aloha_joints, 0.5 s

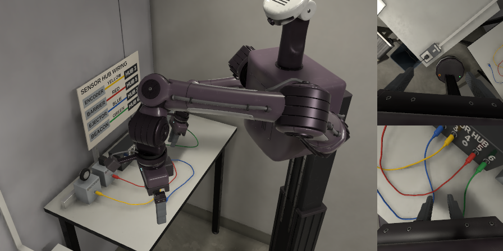R joints -45 34 39 105 -58 -29 50, 281 -493 96, 34 0 -94, -1 -100 0, 30. L joints 138 30 -129 85 -84 41 133, 527 227 500, 0 0 -100, 0 -100 0, 110. Torso joints 926. Base. Camera 652 844 1146, -26 -78 -57, -95 32 0
[2.404, 0.520, -2.251, 1.484, -1.463, 0.709, 2.324, 1.00, -0.793, 0.591, 0.672, 1.825, -1.015, -0.499, 0.872, 0.27, 0.926, 0.000, 0.000, 0.000]

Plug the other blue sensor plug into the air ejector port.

[2.404, 0.520, -2.251, 1.484, -1.463, 0.709, 2.324, 1.00, -0.672, 0.644, 0.401, 1.936, -1.010, -0.584, 0.776, 0.27, 0.926, 0.000, 0.000, 0.001]
